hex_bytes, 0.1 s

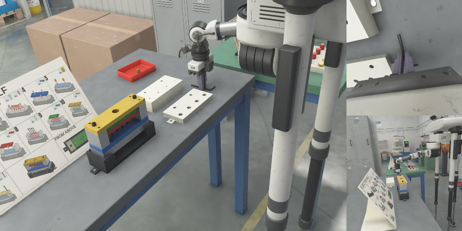R 47 685 1206, 0 100 0, 59 0 81, 6. Base. Camera 698, -6 56 83, 99 10 0

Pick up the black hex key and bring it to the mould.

800800780800800800FEF800800800
